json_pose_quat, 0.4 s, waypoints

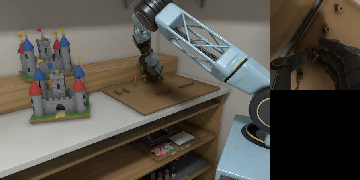R 707 -539 43, -9 -44 -89, -99 -7 13, 14, tips 0 -19 175, 30 17 178, 0 18 178, -30 17 178. Camera 115 728 455, 47 -81 -34, -87 -50 -2
{"arm": {"position": [0.707, -0.539, 0.043], "rotation": [0.200, 0.723, -0.651, 0.120], "gripper": 0.014, "thumb": [0.000, -0.019, 0.175], "index": [0.030, 0.017, 0.178], "middle": [0.000, 0.018, 0.178], "ring": [-0.030, 0.017, 0.178]}}

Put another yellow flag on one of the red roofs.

{"arm": {"gripper": 0.000, "thumb": [0.000, -0.012, 0.174], "index": [0.030, 0.012, 0.177], "middle": [0.000, 0.013, 0.177], "ring": [-0.030, 0.012, 0.177]}}
